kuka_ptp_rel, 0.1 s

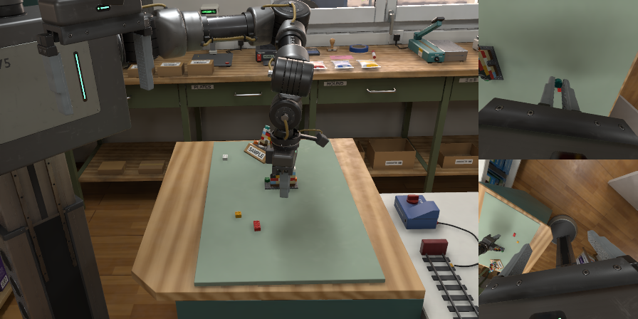R joints 154 0 -128 95 -45 61 -172, 455 -40 1362, 0 0 -100, 0 -100 0, 110. L joints 93 67 -111 122 -73 -9 -4, 385 419 971, 0 0 -100, 53 -85 0, 15. Torso joints 843. Base. Camera 970 -316 1545, -63 63 -46, 72 70 -3

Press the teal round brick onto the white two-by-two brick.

L: PTP_REL {A1 -0.01, A2 4.70, A3 0.28, A4 -0.39, A5 -0.26, A6 0.03, A7 -3.17}
L: GRIP(7.0)
